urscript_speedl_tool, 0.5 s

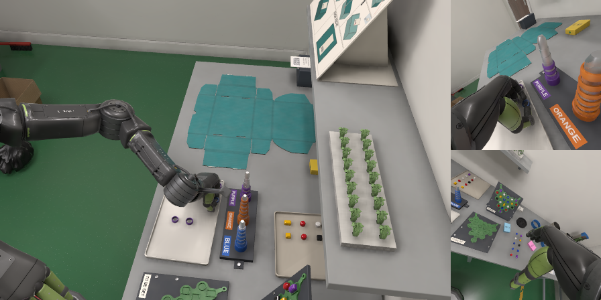R -271 579 280, 0 100 0, 95 0 -30, 96, tips 15 -12 123, 21 106 124, 4 106 125, -13 107 122, -28 104 102. L -16 910 738, 23 97 5, -21 10 -97, 7, tips 18 -30 107, 18 -61 108, 6 -43 74, -10 -41 66, -22 -39 60. Base. Camera 913, 1 69 72, 100 -1 0

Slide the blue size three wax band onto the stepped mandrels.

speedl(in_tool([0.000, 0.000, 0.000, 0.00, 0.00, 0.00]), a=5) # right
rq_move(0) # right
set_thumb([0.000, 0.000, 0.000]) # right
set_index([0.000, 0.000, 0.000]) # right
set_middle([0.000, 0.000, 0.000]) # right
set_ring([0.000, 0.000, 0.000]) # right
set_little([0.000, 0.000, 0.000]) # right
speedl(in_tool([0.002, -0.003, -0.012, 0.00, 0.00, 0.00]), a=5) # left
rq_move(245) # left
set_thumb([0.000, 0.000, -0.001]) # left
set_index([-0.001, 0.000, -0.002]) # left
set_middle([0.000, 0.000, -0.005]) # left
set_ring([0.000, 0.000, -0.006]) # left
set_little([0.002, 0.000, -0.006]) # left
set_base([0.000, 0.000, 0.000])
